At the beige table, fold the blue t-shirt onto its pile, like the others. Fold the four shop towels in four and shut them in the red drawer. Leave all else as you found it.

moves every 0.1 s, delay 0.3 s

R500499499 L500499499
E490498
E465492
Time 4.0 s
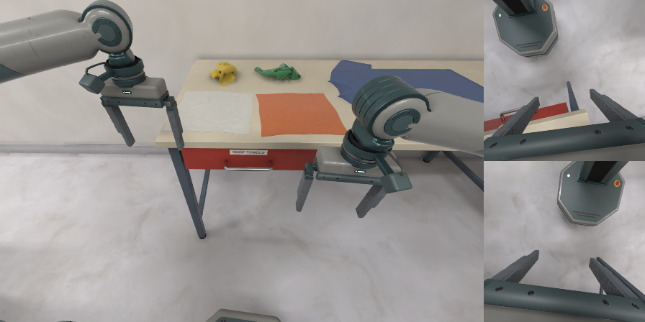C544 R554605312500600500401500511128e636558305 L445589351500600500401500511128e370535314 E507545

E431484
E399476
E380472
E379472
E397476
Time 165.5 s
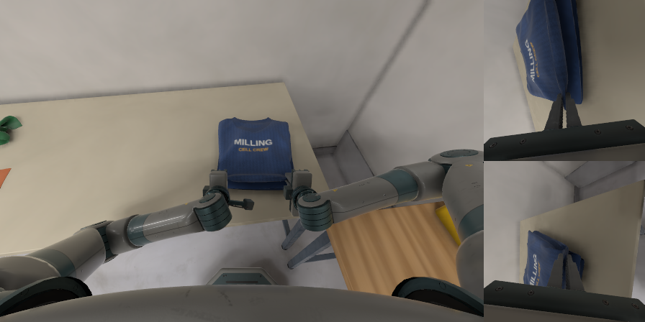C554 R545659341499567574500574433008e627598307 L487659341500567574501574433008e408642278 E500555

hold
hold
hold
R500499499499500500510 L499500499499500500510
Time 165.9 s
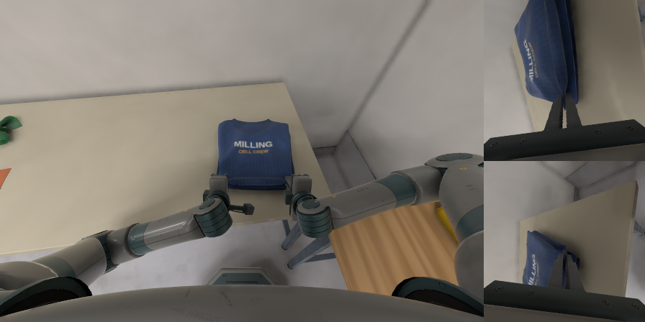C554 R545661339500566575501575434008e626600306 L487660338500567574501574433008e409645273 E500555

R500499499499500500505 L499500498499500500505
R500501498499500500500
R500500499500500500497 L500499499500500500500
hold
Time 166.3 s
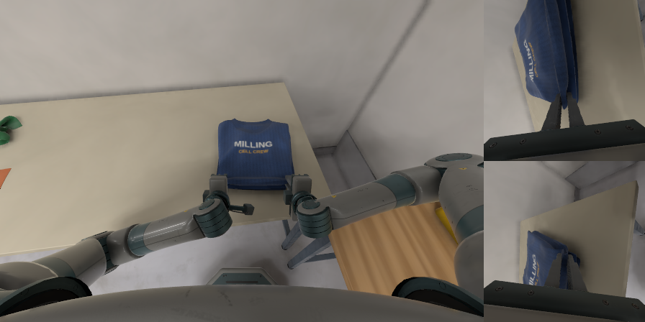C554 R545660339500566575501575434017e626601306 L486660338500567574501574433014e409645273 E500555

hold
R499499500500500500514 L500499500500500500513
hold
hold
hold
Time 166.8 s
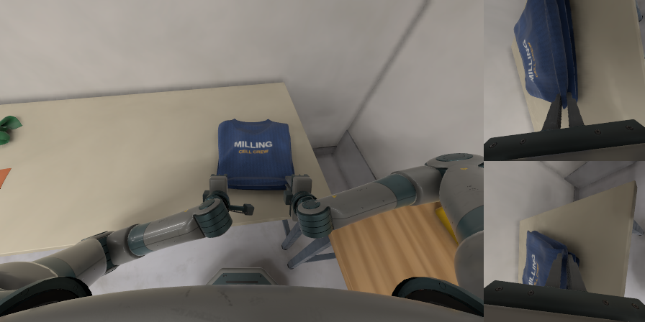C554 R545661338500567575500575433012e626600306 L487661338499567574500574433013e409645273 E500555

hold
hold
B498500500
B488500500
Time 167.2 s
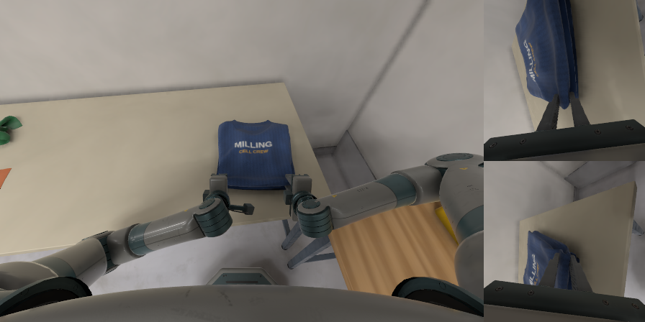C554 R545661339500567575501575433026e626600307 L487660339499567574500574433026e409645273 E500555

B472500500
B460500500
R500496493501500500497 B457500500
B465500500
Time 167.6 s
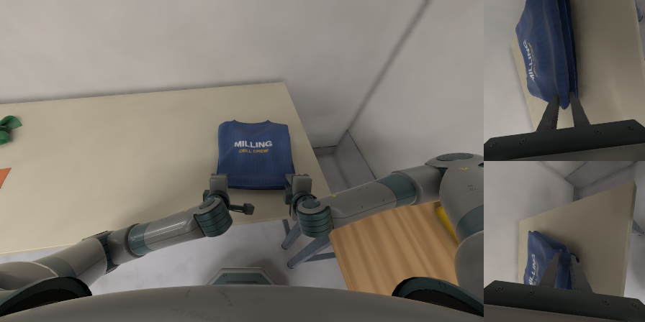C555 R545661338500567574500574433026e626600305 L487661338499567574500574433026e409645272 E500555

B481500500
L499503506
hold
hold
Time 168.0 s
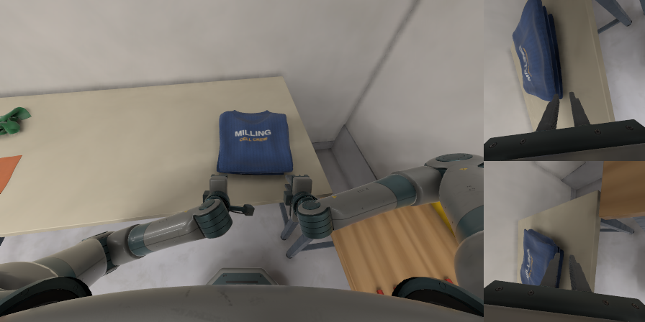C554 R545660339500566575500575434023e626601309 L487660339500567574500574433026e409645275 E500555

R499498497500500500503
R499496494
hold
hold
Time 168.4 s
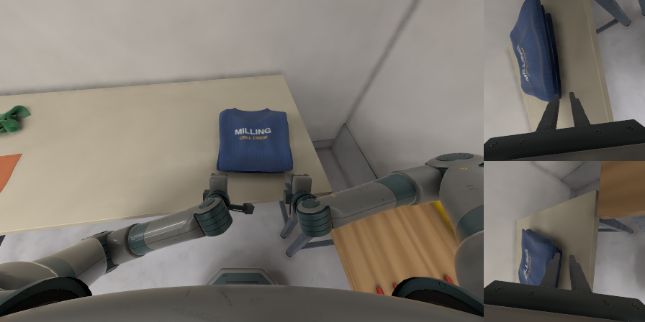C555 R545661338500567574500574433023e626600305 L486661338499568574500574432026e409645272 E500555

hold
hold
hold
hold
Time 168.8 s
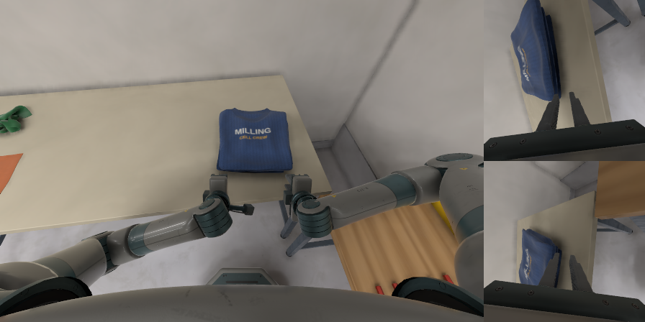C554 R545661339500567574500574433026e626600307 L487661338499567574500574433026e409645273 E500555

hold
hold
R500497499499500500500 L499497500499502500500e499500500
R501495498497500500503 L498493500497504500503e497499499
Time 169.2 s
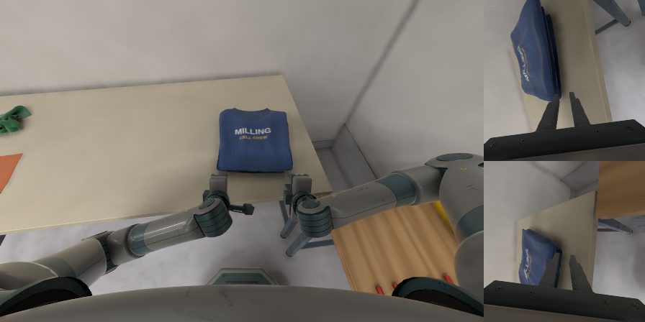C554 R545661339500567574500574433026e626600306 L487661338499567574500574433026e409645273 E500555

R502490497494500500500 L497488501494508500500e495498500
R503487496491500500503 L495483501492512501503e493496502
R504483495488500500500 L494477502489516501500e488490513
R504480494486500500504 L493474503487519501504e482482524
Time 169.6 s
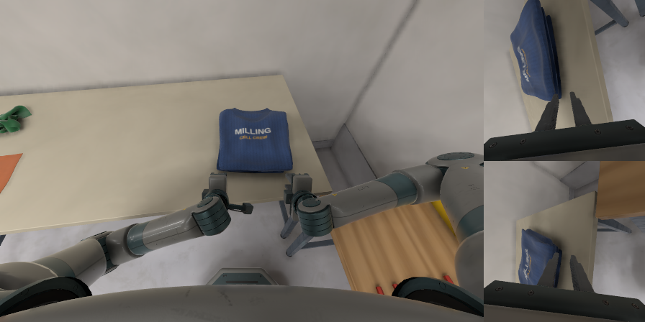C554 R545660338500568573500573432029e626600306 L486660338501568573499573432029e409645273 E500555

R504479493486500500500 L492472503486521502500e477474533
R504479493486500500503 L491472502487522503503e475470536
R505481493487500500500 L490475501487522504500
R504483494487500500500 L490478500488522504500
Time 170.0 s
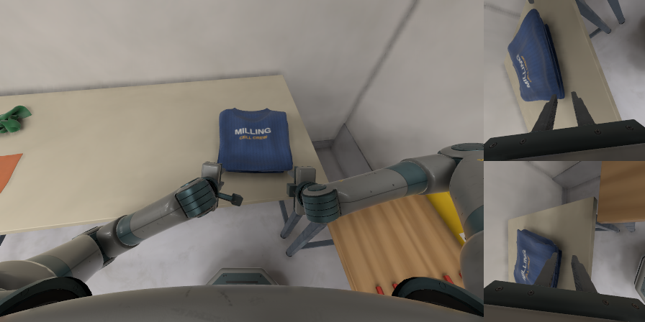C554 R547655337500576565500565424036e629594308 L485654340511576563486564425036e406643275 E500555

R503485495489500500500 L490481499489522506500
R503487496490500500500 L489485498491522507503
R502488496491500500500 L488487497492522508500
R502489497492500500503 L487489497492522509500e478464527
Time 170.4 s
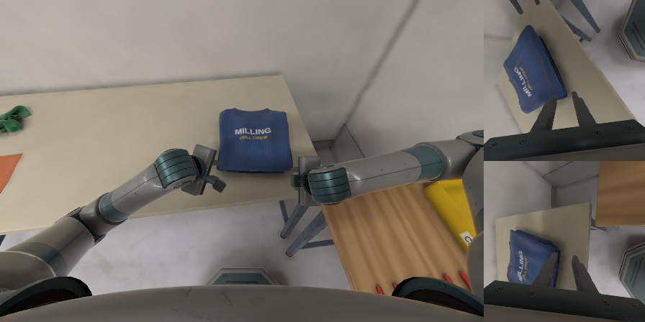C554 R548650335500585553500553415039e631586310 L482646340521585549466553422039e399634286 E500555

R501490496492500500500 L487490496492522509500e473454531
R502490497493500500500 L486491496492523510500e474451531
R502491497493500500500 L484491496492523510500e478453528
R502491497493500500500 L483492496492523511503e480453526
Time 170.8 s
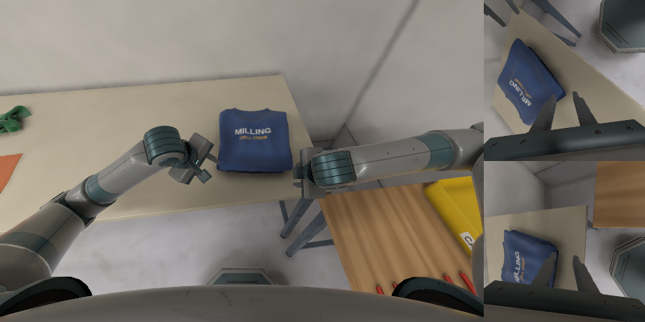C554 R549646334500589545500545411042e633580311 L478643339523590536444543429042e393625293 E500555

R501492497494500500500 L483492495492524511500e485457523
R501492497494500500503 L483492495492524511500e489462520
R501492497494500500500 L483492495492524510500e490461519
R501493497494500500500 L482493495493524510500e491463517
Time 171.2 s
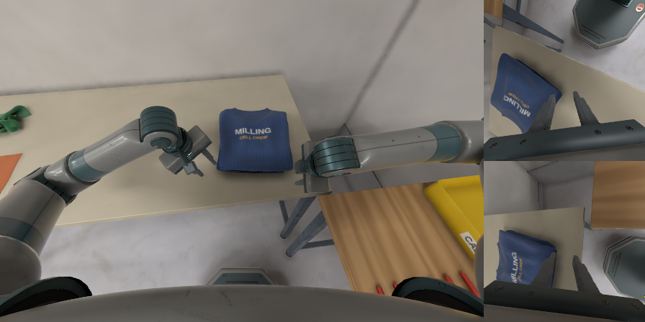C554 R550644334500592538500538408042e634576312 L474640338520595523424530442045e386610302 E500555

R501493498495500500500 L482493496494524510500e493468515
R501493498495500500500 L481494495495525510503e494469513
R501493498495500500500 L481495495495525509500e495473510
R501494498495500500503 L482495495496525508500e494472509
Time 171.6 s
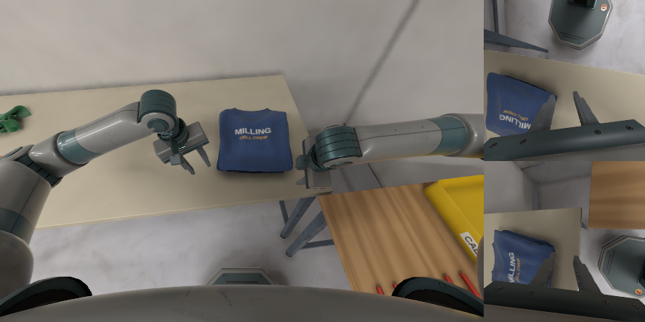C554 R550642333500595532501532405045e634573312 L469638337514598511409517461045e382598308 E500555

R501495497495500500500 L482495495496525507500e495475507
R501495498496500500500 L482496496497525507500
R502495498496500500500 L482496496498525505500
R502495498496500500500 L483497496499525504500
